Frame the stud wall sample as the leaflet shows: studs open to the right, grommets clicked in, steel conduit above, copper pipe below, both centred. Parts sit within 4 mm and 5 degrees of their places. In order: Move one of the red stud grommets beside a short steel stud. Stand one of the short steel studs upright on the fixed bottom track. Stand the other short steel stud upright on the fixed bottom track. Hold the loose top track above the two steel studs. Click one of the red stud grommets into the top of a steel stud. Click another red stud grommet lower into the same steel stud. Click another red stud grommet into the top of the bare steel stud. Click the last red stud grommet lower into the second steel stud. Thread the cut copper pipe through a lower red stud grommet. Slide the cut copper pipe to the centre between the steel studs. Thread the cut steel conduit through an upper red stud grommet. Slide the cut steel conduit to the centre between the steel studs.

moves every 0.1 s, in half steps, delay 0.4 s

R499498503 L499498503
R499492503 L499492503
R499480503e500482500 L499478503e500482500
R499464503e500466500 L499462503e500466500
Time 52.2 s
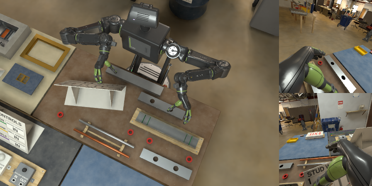C569 R454843409537567436428477434096t515488623i521606624m504606625r487607622l472604602e388845483 L554856349450562439425504566096t515512623i521394624m504394625r487393622l472396602e627848421

R499452503e500456500 L499450503e499462496
R499452503e500456500 L499450503e498464494
R499456503e500458500 L498456501e499460498
R499460503e500462500 L498460501e500458500
R499466503e498466501 L499464503e501458504
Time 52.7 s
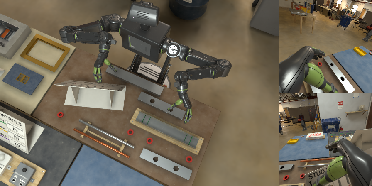C569 R454836409537567436428477434096t515488623i521606624m504606625r487607622l472604602e388838483 L554848349450562439425504566096t515512623i521394624m504394625r487393622l472396602e627843421

R499478503e499474503 L499476504e504462507
Le502478506
hold
hold
hold
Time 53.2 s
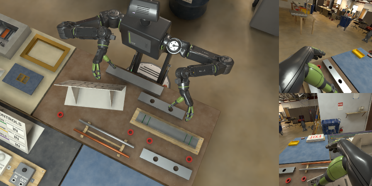C569 R454826409537567436428477434096t515488623i521606624m504606625r487607622l472604602e388829483 L554839348450562439425504566096t515512623i521394624m504394625r487393622l472396602e627834421

L499496503
hold
R499500504501500497500
R502504506503498495500
R504508507506496492500
R505512509507496489500
R507516510510494486500
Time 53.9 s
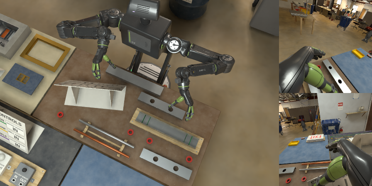C569 R454826409537567436428477434096t515488623i521606624m504606625r487607622l472604602e388828483 L554839349450562439425504566096t515512623i521394624m504394625r487393622l472396602e627831421

R510522514513492481500
R513524515514492479500e497530503
R516524518516492476500
R519524521518490471500
R520524525522490468500
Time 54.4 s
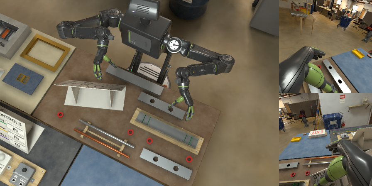C569 R456830410547568443429490430096t515488623i521606624m504606625r487607622l472604602e387831485 L554839349450562439425504566096t515512623i521394624m504394625r487393622l472396602e627831421

R522522529523490466500
R525520532526488461500e495542516
R526514536526488456500e497544518
R524508538528490454500e496544522
R524502543529490451500
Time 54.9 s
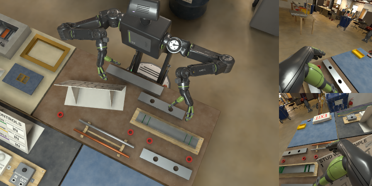C569 R462837415566562457435517425096t515488623i521606624m504606625r487607622l472604602e386838487 L554839349450562439425504566096t515512623i521394624m504394625r487393622l472396602e627831421

R524494543530490447500
R520484544531490444500
R514476544532492442500
R507466544533494437500
R500458540534494435500
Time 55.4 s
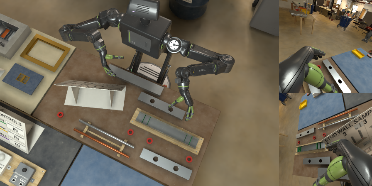C569 R471839427592532480463563431096t515488623i521606624m504606625r487607622l472604602e385851494 L554839349450562439425504566096t515512623i521394624m504394625r487393622l472396602e627831421

R492450536536494434500
R480444531538496432500
R468442525538496432500
R458440519539498429500
R445440513540500427500e513526550
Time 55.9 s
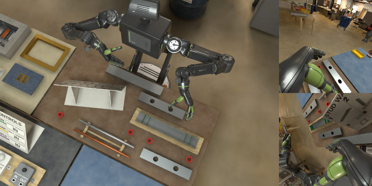C569 R474828438597479487513589456096t515488623i521606624m504606625r487607622l472604602e386861506 L554839349450562439425504566096t515512623i521394624m504394625r487393622l472396602e627831421

R433444506543500428500e511520555
R422448499543500428500e512516553
R414456493542500426500e514512552
R409466489542502426500e514508552
R401476485545502428500e513504550
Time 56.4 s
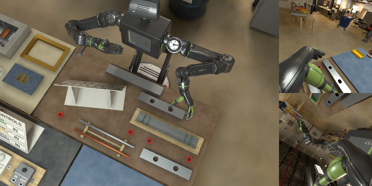C569 R463812442570434472565575485096t515488623i521606624m504606625r487607622l472604602e388867517 L554839349450562439425504566096t515512623i521394624m504394625r487393622l472396602e627831421

R398488481543500428500e514502546
R397500479541502429500e516502543
R399514479539504431500e516500543
R402526480538504432500e516500539
R407536483536506434500e516502539
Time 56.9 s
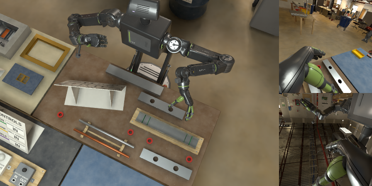C569 R434800438511424436599510505096t515488623i521606624m504606625r487607622l472604602e392869534 L554839349450562439425504566096t515512623i521394624m504394625r487393622l472396602e627831421

R412548487537506436500e519506534
R420560491535506439500e521510533
R428568497535506443500e522510531
R440576502536504447500e524510530
R452580507535502450500e524510530
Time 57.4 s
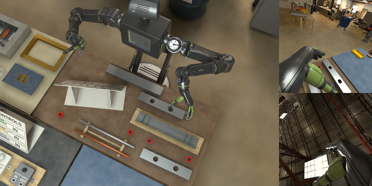C569 R408807432472455415588453496096t515488623i521606624m504606625r487607622l472604602e395868544 L554839349450562439425504566096t515512623i521394624m504394625r487393622l472396602e627831421

R464580513533500452500e526508530
R476578518533498456500e527506532
R488574523529496460500e526502530
R499572525529490460500e525500534
R505562530526488461500e524496530
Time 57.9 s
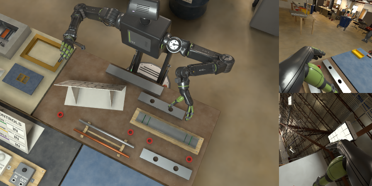C569 R388831431459511410548418468096t515488623i521606624m504606625r487607622l472604602e402869554 L554839349450562439425504566096t515512623i521394624m504394625r487393622l472396602e627831421

R513552529522488464500e522490531
R520544530521488466500e520486530
R524536530518486469500e517482528
R527526532514484471500e518486526
R527518532511484474500e518486524
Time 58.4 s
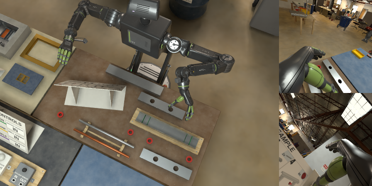C569 R388851438477547415519417448096t515488623i521606624m504606625r487607622l472604602e409868563 L554839349450562439425504566096t515512623i521394624m504394625r487393622l472396602e627831421

R526512530509486476500e515482522
R525506528507486477500e514484519
R527500525506486479500e514486519
R524498524503488482500e513486515
R522496523501488483500e511484515
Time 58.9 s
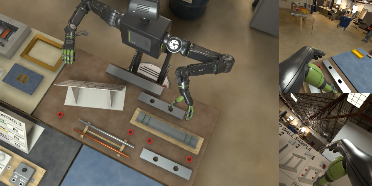C569 R395860446501561421506421439096t515488623i521606624m504606625r487607622l472604602e413865569 L554839349450562439425504566096t515512623i521394624m504394625r487393622l472396602e627831421

R519492519502488485500e508486512
R515490516500490487500e507488510
R513490515500492487500e507488508
R510492514501494489500e507490508
R507492510500494494500e504492507
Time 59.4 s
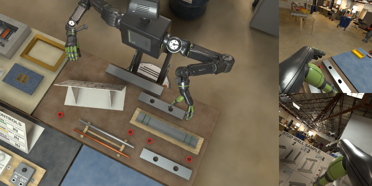C569 R403860454523562425499423436096t515488623i521606624m504606625r487607622l472604602e417861574 L554839349450562439425504566096t515512623i521394624m504394625r487393622l472396602e627831421

R509494508498496494500e503494503
R506496505499498496500
R503498501499498498500
hold
hold
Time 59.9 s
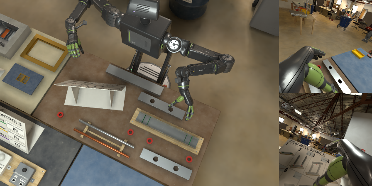C569 R407858458534560427496424435096t515488623i521606624m504606625r487607622l472604602e419858576 L554839349450562439425504566096t515512623i521394624m504394625r487393622l472396602e627831421

hold
Rm500499500
Ri498500500m500485500r500492501l500498501
Ri496500500m500453485r500462496l502480507
Ri495500500m501444465r502437471l505448498
Ri496500500m502456453r502445450l507437471
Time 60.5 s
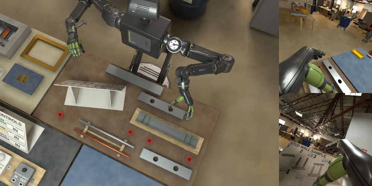C569 R408857459536558427495423436096t515488623i521606624m504606625r487607622l472604602e420858576 L554839349450562439425504566096t515512623i521394624m504394625r487393622l472396602e627831421

Rm502481463r502471450l505457452
Rr501494471l503484462
Rl500501482
Rr501501497l500501495
Rm500500499l500501497e501508497
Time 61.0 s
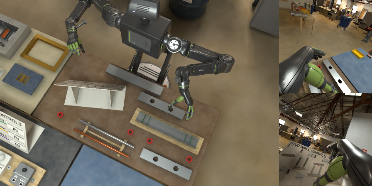C569 R408857459536558427495423436073t515488623i516605624m505546586r489541585l478543591e420858576 L554839349450562439425504566096t515512623i521394624m504394625r487393622l472396602e627831421

Rr500500499e505524494
Re507538489
Re509546487
Re507546483
Re509548481
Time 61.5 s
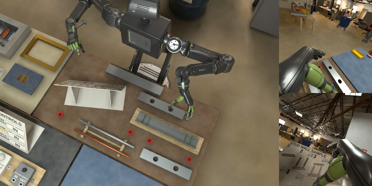C569 R408857459537558427495423436072t515488623i515605624m506544574r490541566l478539560e420860576 L554839349450562439425504566096t515512623i521394624m504394625r487393622l472396602e627831421

Re509546481
hold
hold
Re501504497
hold
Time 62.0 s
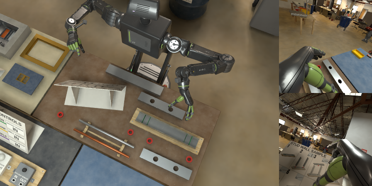C569 R408857459536558427495423436072t515488623i515605624m506544574r490540566l478539560e422871572 L554839349450562439425504566096t515512623i521394624m504394625r487393622l472396602e627831421

hold
B500499501
B499492510
B497479526
B496466543
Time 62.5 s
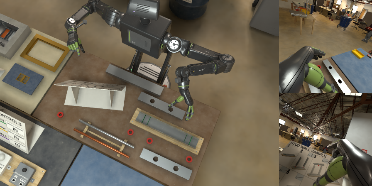C569 R408857459536558427495423436072t515488623i515605624m506544574r490540566l478539560e423875570 L554839349450562439425504566096t515512623i521394624m504394625r487393622l472396602e627831421

R486502510499500498500 B496456555
B495451561
B495450562
B496455556
B497466543
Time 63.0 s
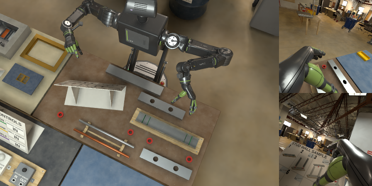C569 R404857455543559431502423436072t515488623i515605624m506544574r490540566l478539560e411875568 L560839359456562435419504558096t515512623i521394624m504394625r487393622l472396602e625831434

B498480526
R512496492
hold
R508498498
hold
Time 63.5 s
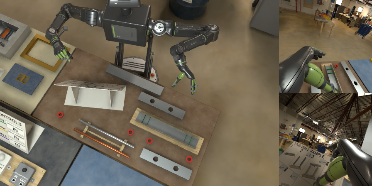C569 R392858447557558441514423437072t515488623i515605624m506544574r490540566l478539560e376874558 L563838385471562427409505541096t515512623i521394624m504394625r487393622l472396602e614831473

hold
hold
hold
hold
hold
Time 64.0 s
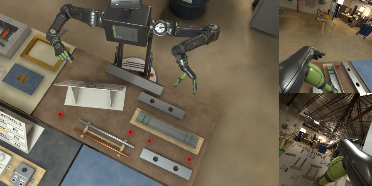C569 R394857446556559442515424437072t515488623i515605624m506544574r490540566l478539560e374874556 L566839384471562427408504540096t515512623i521394624m504394625r487393622l472396602e614831476

R494504496502500498500
R480512492504502494500t500505502i500490502
R462522484508504488500t500512502i500483502
R448532478512504484500t500511501i500484501
R434542472516504480500t500512500i500489500e476488478
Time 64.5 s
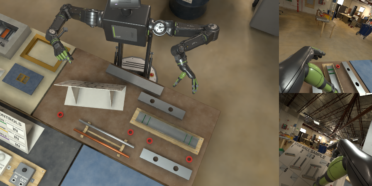C569 R393857446557558442514424437072t515488623i515605624m506544574r490540566l478539560e374874556 L565839385471562427408504540096t515512623i521394624m504394625r487393622l472396602e613831476

R424550468520506478500t500509500i500497500e474490470
R420552466520506476500t500510500i500496500e478506460
R420550466520508476500t500510500i500488499m500500499r500500499l500500498e482518452
R422550464520508476500t500503500i500497500m500499500r500501500l500500499e482514450
R428552462520508478500t500506500i500494500e482510446
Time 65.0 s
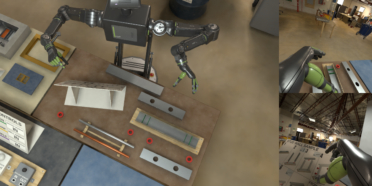C569 R378868440564556447499431427047t515503625i515586626m506544574r490540566l478539560e369874551 L565839385471562427408504540096t515512623i521394624m504394625r487393622l472396602e613831476

R442552456522510484500t500499500i500505500m500500501r500500501e482506446
R456548448524510488500
R472546438524512492500
R484546430526514496500
R500546422528514500500
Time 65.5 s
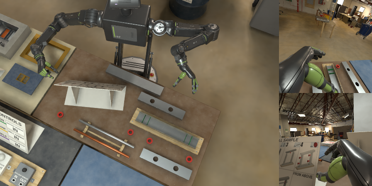C569 R359881431572550452482447417034t515512625i515580626m506543574r490541566l478539559e365877539 L565839384471562427408504540096t515512623i521394624m504394625r487393622l472396602e613831476

R512542416528514504500
R518542412528514508500
R520544410528516508500
R520542412528516508500
R520542414528514508500
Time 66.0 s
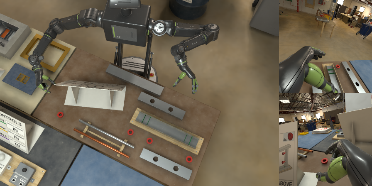C569 R354894412570558458470470409039t515510625i515584625m506544575r490540566l478539559e358873524 L565839384471562427408504540096t515512623i521394624m504394625r487393622l472396602e613831476

R518536422524512508500
R516528434520512506500
R512518454514508504500
R508510474508504504500
R504504490
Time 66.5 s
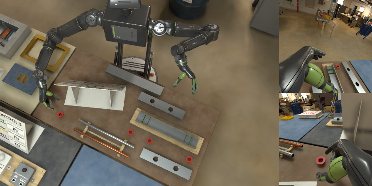C569 R357908389561572467459493409039t515510625i515584625m506544575r490540566l478539559e357871502 L565839384471562427408504540096t515512623i521394624m504394625r487393622l472396602e613831476

hold
hold
R502498502
hold
R504506498
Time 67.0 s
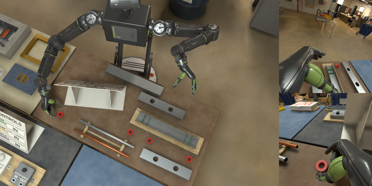C569 R359912380557577471455500411039t515510625i515584625m506544575r490540566l478539559e361872489 L565839384471562427408504540096t515512623i521394624m504394625r487393622l472396602e613831476

R506514496
R510526492
R512534490500502500500
R510534492
R506528498
R502520502
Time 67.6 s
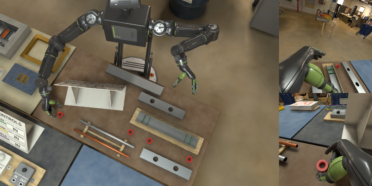C569 R360916378557577471455500411039t515510625i515584625m506544575r490540566l478539559e362874487 L565839384471562427408504540096t515512623i521394624m504394625r487393622l472396602e613831476

R500510502
hold
hold
R500498502t500505500i500495500
hold
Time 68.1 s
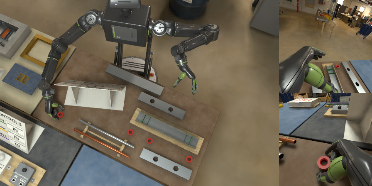C569 R362923377557577471454500411039t515510625i515584625m506544575r490540566l478539559e365877485 L565839384471562427408504540096t515512623i521394624m504394625r487393622l472396602e613831476

Ri500495500
Rt500504500i500495500
Ri500495500
Rt500504500i500495500
Rt500504500i500496500
Rt500504500i500496500
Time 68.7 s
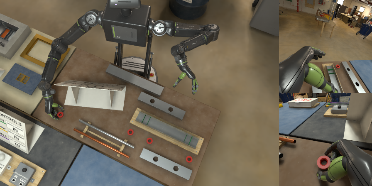C569 R362923377557577471454500411032t515514625i515579625m506544575r490540566l478539559e365877485 L565839384471562427408504540096t515512623i521394624m504394625r487393622l472396602e613831476

Rt500505500i500496500
Rt500503499i500497499m500500499r500500499
Rt500507499i500493499m500500497r500500498l501500499
Rt501511498i501489498r500500497l501500497
Rm500500497r500500497
Rt500513498i501488498m500500497r500500497
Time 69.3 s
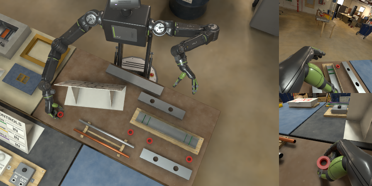C569 R362923377557577471454500411024t515519625i515573625m506544575r490540566l478539559e365877485 L565839384471562427408504540096t515512623i521394624m504394625r487393622l472396602e613831476

Rm500500497r500500497l501501498
Rm500500497r500500497l501501498
Rt501512498m500500497r500500497l500501498
hold
Rm500500497r500501497l500500498
hold
R500496502m500500497l500501498
hold
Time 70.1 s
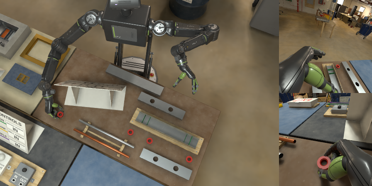C569 R362923377557577471454500411023t515520625i515572625m506544567r490540560l479540554e365877485 L565839384471562427408504540096t515512623i521394624m504394625r487393622l472396602e613831476

Rm500501498r499501499l500501499
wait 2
R500486502r500501499l500500499
R500472502
R500452500500498500500e484476504
R500434498502496498500e482466498
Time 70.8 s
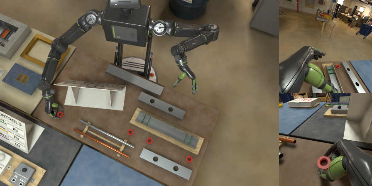C569 R362923377557577471454500411023t515520625i515572625m506545563r490542557l478542552e365877485 L565839384471562427408504540096t515512623i521394624m504394625r487393622l472396602e613831476

R498414492502494496500
R498404486504492496500
R502400484506490496500
R510402486504488496500
R524412492502486496500
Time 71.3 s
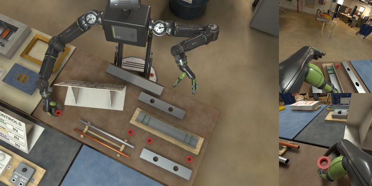C569 R362908376559576473456502410023t515520625i515572625m506545563r490542556l478542551e361870485 L565839384471562427408504540096t515512623i521394624m504394625r487393622l472396602e613831476

R538422496502486498500
R556436502502486500500
R572446506500484500500
R584454510500484500500
R592460512498482502500e498488496
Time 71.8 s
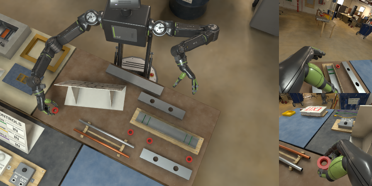C569 R365886373563575482466506406023t515520625i515572625m506545563r490542556l478542551e361862478 L565839384471562427408504540096t515512623i521394624m504394625r487393622l472396602e613831476

R594460512498482502500e502490492
R594460514498482502500e506494486
R596460514498482502500
R594462512498484500500
R596462512498484500500
